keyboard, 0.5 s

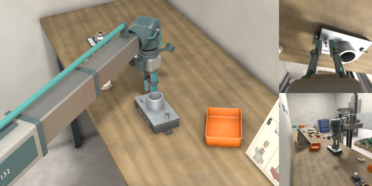R -26 899 1305, 0 100 0, 64 0 -77, 20. Base. Camera 971, -4 57 82, 100 7 0

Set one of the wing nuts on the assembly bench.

> r4 e64
